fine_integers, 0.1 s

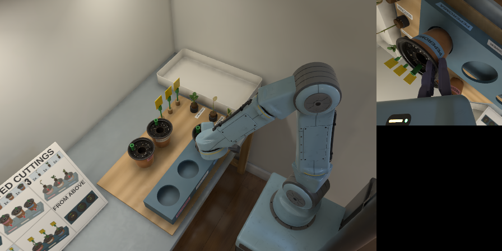R 415 35 929, 33 -44 -84, -50 67 -55, 8. Base. Camera 114 556 1797, 37 -50 -78, -83 -55 -4
41482,3475,92864,-9040,26979,-8067,829,0,0,0

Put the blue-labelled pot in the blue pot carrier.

41483,3479,91463,-8991,26991,-8112,33,0,0,0
